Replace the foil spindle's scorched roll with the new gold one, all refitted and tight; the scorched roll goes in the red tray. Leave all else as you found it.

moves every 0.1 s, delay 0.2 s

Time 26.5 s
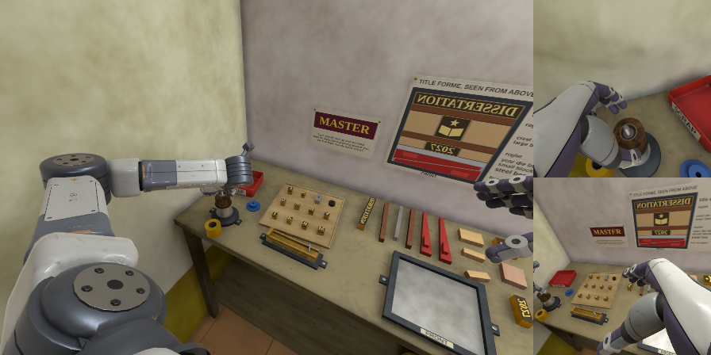C536 R571554302438567541550494586096t515488623i521606624m504606625r487607622l472604602e626576208 L463626405505591540593511464060t515491624i524416625m506416626r490460566l478461559e412568340

L499514500t500496500i500505500m500505500
L500511500t500496500i500505500m500505500
L500507500t500496500i500501500m500506500
Lt500501500m500501500
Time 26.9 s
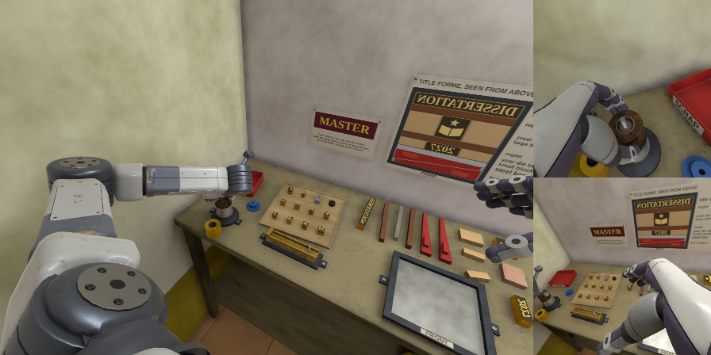C536 R571554302438567541550494586096t515488623i521606624m504606625r487607622l472604602e626576208 L463632405505591541593511464049t515486624i524422625m506422626r490460566l478461559e413570340

Lt500495500i500503500m500502499r500500499
Lt500490499i499505499m500504498r500500497l501499498
Lt501486498i499507499m500506498
Lr500500497l501499497
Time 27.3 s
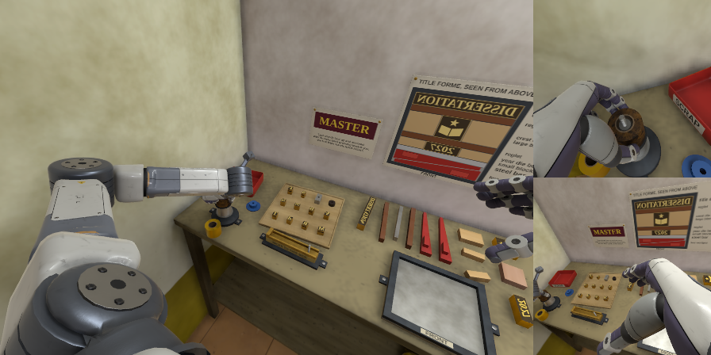C536 R571554302438567541550494586096t515488623i521606624m504606625r487607622l472604602e626576208 L463633405505591541593511464047t515485624i524423625m506424625r490460566l478461559e414570340

Lt500487498i500507499m500506499r500500497
L500498500r500500497l500500498
L500491500r500500497l500500498
L500481501
L500471501r500499497l500499498
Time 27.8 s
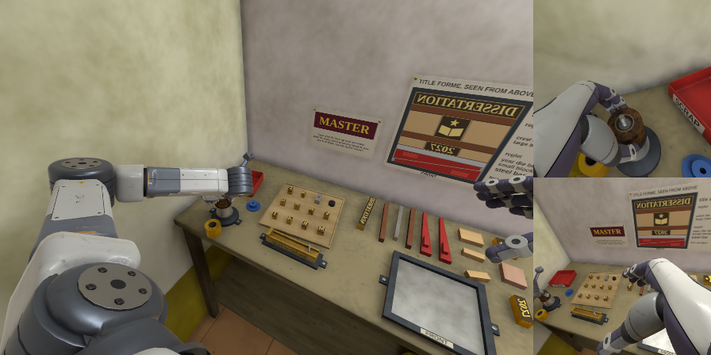C536 R571554302438567541550494586096t515488623i521606624m504606625r487607622l472604602e626576208 L463633405505591540593511464045t515484624i524423625m506424625r490460561l479460556e414570340

L501464500
L501465502t502487499r500499498l500499498
L502470507500501500500
L504482520500503500500t502487498r500499499l500499498
